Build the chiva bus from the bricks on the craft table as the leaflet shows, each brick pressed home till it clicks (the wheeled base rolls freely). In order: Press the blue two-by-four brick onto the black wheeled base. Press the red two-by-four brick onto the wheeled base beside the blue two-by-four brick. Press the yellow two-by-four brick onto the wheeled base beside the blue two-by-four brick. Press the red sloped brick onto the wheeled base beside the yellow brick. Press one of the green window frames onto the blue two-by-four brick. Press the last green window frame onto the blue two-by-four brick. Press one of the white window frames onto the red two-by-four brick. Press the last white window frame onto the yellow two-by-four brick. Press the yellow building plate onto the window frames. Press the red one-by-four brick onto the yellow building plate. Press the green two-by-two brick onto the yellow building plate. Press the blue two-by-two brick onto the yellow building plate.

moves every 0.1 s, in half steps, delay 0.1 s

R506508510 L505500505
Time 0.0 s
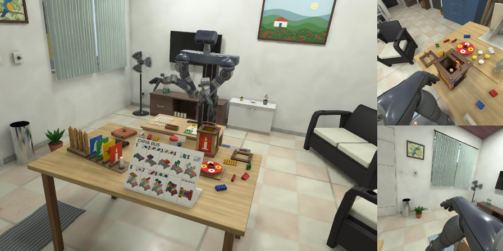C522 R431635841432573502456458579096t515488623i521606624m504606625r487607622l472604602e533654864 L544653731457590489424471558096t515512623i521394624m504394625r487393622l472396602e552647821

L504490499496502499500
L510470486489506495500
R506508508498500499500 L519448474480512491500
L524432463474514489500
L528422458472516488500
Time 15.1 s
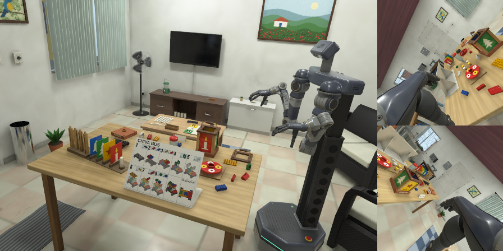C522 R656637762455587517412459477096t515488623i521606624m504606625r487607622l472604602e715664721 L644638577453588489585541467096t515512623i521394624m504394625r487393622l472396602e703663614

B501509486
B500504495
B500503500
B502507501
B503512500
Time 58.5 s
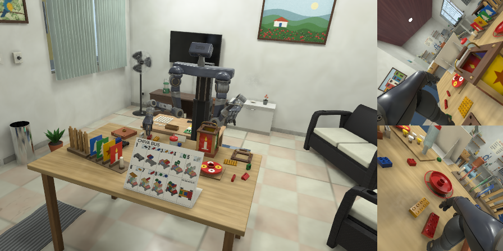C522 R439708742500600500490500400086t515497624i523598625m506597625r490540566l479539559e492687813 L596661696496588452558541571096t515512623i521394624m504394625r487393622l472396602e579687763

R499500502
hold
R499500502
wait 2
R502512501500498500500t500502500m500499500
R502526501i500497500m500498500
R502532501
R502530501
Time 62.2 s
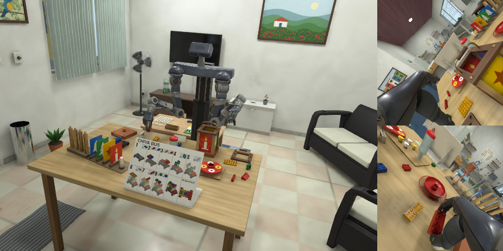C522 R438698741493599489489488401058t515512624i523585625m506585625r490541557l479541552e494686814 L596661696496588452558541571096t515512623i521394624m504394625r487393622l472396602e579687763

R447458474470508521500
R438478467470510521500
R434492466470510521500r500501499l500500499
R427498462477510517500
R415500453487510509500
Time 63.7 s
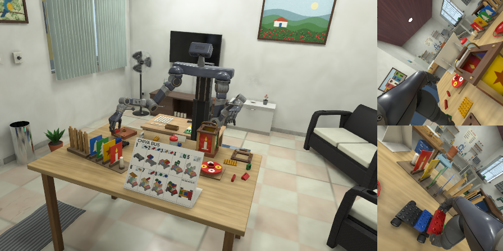C522 R378694706495600495463494407058t515512624i523585625m506585625r490543556l478542551e435667795 L595661696497588452558541571096t515512623i521394624m504394625r487393622l472396602e579687763

R487540493508504494500
R496528499
R501514502500500500500
hold
hold
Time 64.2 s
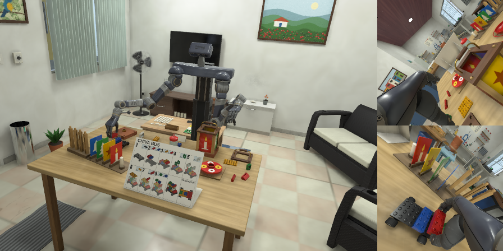C522 R375702705500600500461500408058t515512624i523585625m506585625r490543556l478542551e432661789 L595661696497588452558541571096t515512623i521394624m504394625r487393622l472396602e579687763

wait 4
R503498503
hold
hold
hold
R502506501
R504514499
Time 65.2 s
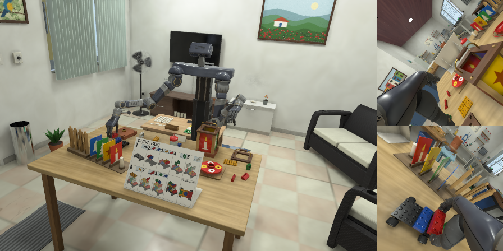C522 R376702705500600500461500408058t515512624i523585625m506585625r490543556l478542551e432662789 L595661696497588452558541571096t515512623i521394624m504394625r487393622l472396602e579687763

R504518499
R502518501
R501514502
R501510502
hold
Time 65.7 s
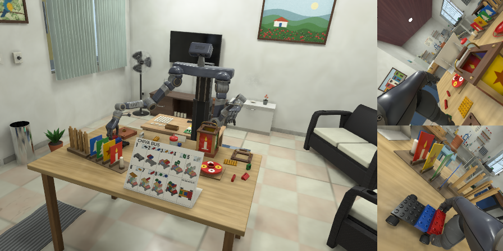C522 R376707705500600500461500408058t515512624i523585625m506585625r490543556l478542551e433663789 L595661696497588452558541571096t515512623i521394624m504394625r487393622l472396602e579687763

R502500501500502500500
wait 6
Rt502524496
hold
hold
hold
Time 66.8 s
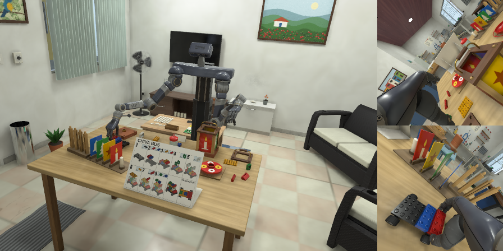C522 R376707705500600500460500408058t515512624i523585625m506585625r490543556l478542551e433663789 L595661696497588452558541571096t515512623i521394624m504394625r487393622l472396602e579687763

R504498499
R506500500
R504502499
hold
R501500502
R503502505
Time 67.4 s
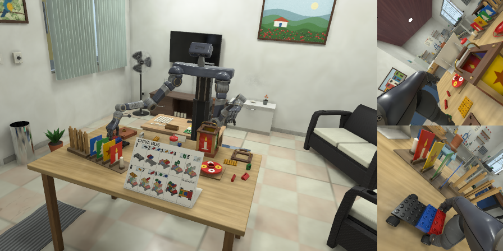C522 R376708704500600500460500408058t515512624i523585625m506585625r490543556l478542551e434663788 L595661696497588452558541571096t515512623i521394624m504394625r487393622l472396602e579687763

R502502501
R501500498
R502500501
R503500505
R501500502
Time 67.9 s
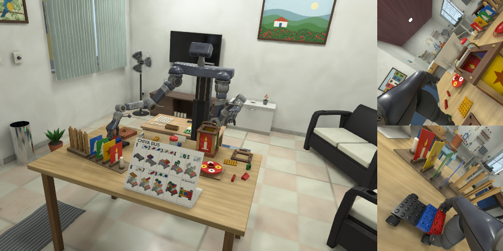C522 R376708704500600500460500408058t515512624i523585625m506585625r490543556l478542551e434663788 L595661696496588452558541571096t515512623i521394624m504394625r487393622l472396602e579687763

R501502498
R500502500
R501502502
hold
hold
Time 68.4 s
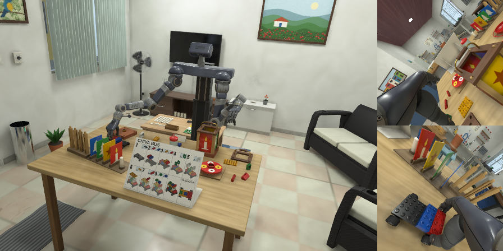C522 R376708704500600500460500408058t516511624i523584625m506585625r490543556l478542551e434663788 L596661696496588452558541571096t515512623i521394624m504394625r487393622l472396602e579687763

hold
R502506501t502529495i499485499m499486498
R502512501t504543488i499478497m499480496
R501514502t504545487i499477497m499479496
R501518502t504546486i499476496m499478495
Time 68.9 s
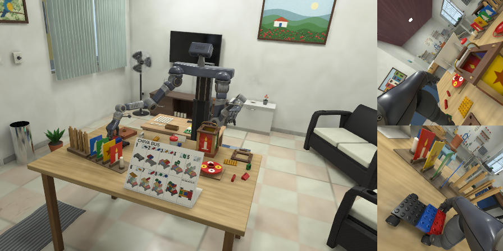C522 R376709704500600500460500408057t515511624i523584625m506584625r490543556l478542551e434663788 L596661696496588452558541571096t515512623i521394624m504394625r487393622l472396602e579687763

R501524502
R501528502
R501532502
R503534503
R503530503
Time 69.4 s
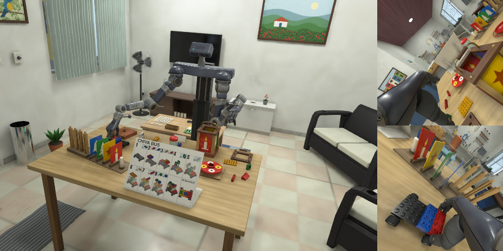C522 R376709704499600499460499408057t515511624i524583625m506583625r490543556l478542551e434663788 L596661696496588452558541571096t515512623i521394624m504394625r487393622l472396602e579687763

R503530503502500499500
hold
hold
hold
hold
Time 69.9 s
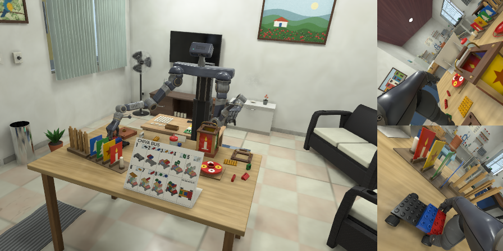C522 R376710704499600499460499408057t515511624i524582625m506583625r490543556l478542551e434663788 L596661696496588452558541571096t515512623i521394624m504394625r487393622l472396602e579687763

R503534503
R503536503
hold
hold
hold
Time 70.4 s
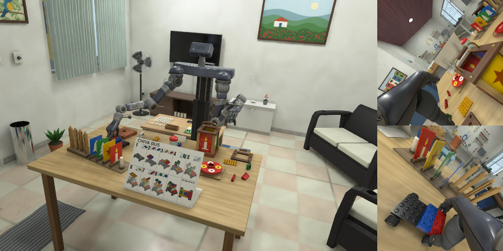C522 R376710704499600499460499408057t515510624i524582625m506582624r490543556l478542551e434663788 L596661696496587452558541571096t515512623i521394624m504394625r487393622l472396602e579687763

R503518505t503541489i498481497m500482496
R503504505t501518498i499492500m500492499
R501502504t500499500i501500500m500499500
Rt500498500i500502500m500501500e495496505
Rt500498500i500503500m500503500
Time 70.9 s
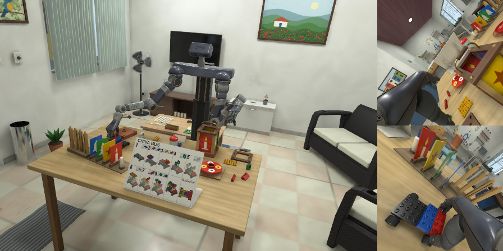C522 R376710704500600500460500408059t515509624i524583625m506583625r490543556l478542551e434664788 L595661695497588452558541571096t515512623i521394624m504394625r487393622l472396602e579687762

Rt500497500i500504500m500504500
R501496502t500490499i500510500m500511500r500500503l500499503
R502490501t500490500i500511500m500513500r500499504
R502476501t500494500i500506500m500508500r500498507l501498506
R502462501m500500501l501499503
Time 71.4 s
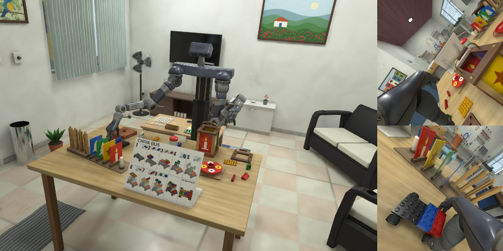C522 R376709704500600500460500408079t515500624i524594625m506594625r490542558l478541553e434663789 L595661696497588452558541571096t515512623i521394624m504394625r487393622l472396602e579687763

R502456501t500501500r500500504
R502460501r500500502l500500502
R499474502t500501500r500500502
hold
Rr500500502l500500502
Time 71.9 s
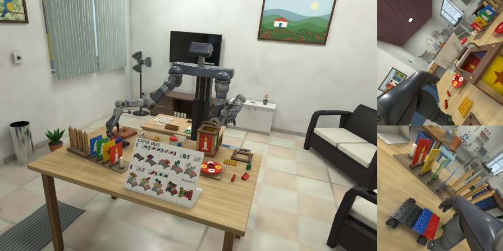C522 R376700704500600500460500408081t515499624i524595625m506594626r490541564l478539557e432662789 L595661696497588452558541571096t515512623i521394624m504394625r487393622l472396602e579687763

hold
R503496503t500497500i500502500m500503499
R513482505492500506500l501500501
R524470510486500515500i500502500
R548472523480498520500
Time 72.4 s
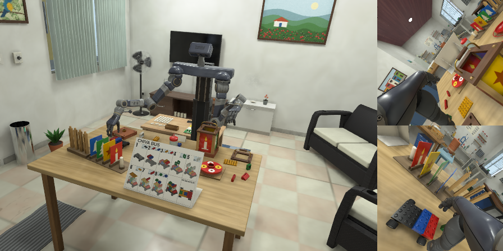C522 R378698705497600496460495409085t515496624i524597625m506597625r490541566l479539560e433663790 L595661696497588452558541571096t515512623i521394624m504394625r487393622l472396602e579687763

R572482531474498522500
R585492537472498521500
R587496537472498521500
R588500536470498521500
R590502536472498520500
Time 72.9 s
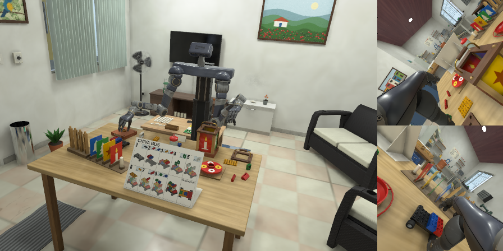C522 R397694712476593472465465413086t515496624i524597625m506597625r490541566l479539560e457682806 L595661696497588452558541571096t515512623i521394624m504394625r487393622l472396602e579687763

R593502539481498509500
R597500540492498500500
R598500538498498493500
R596502538503496488500
R590502534515496483500
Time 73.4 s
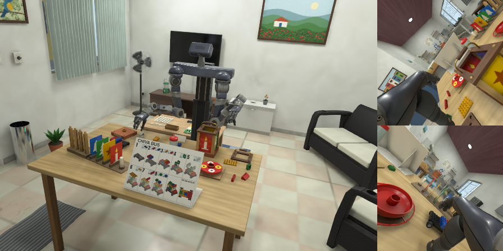C522 R423694722473588460468453418086t515496624i524597625m506597625r490541566l479539560e494687814 L596661696496588452558541571096t515512623i521394624m504394625r487393622l472396602e579687763

R581500530526498478500
R577504529531498475500e504498501
R577510529533498478500
R574526526534498480500
R566542524534498482500
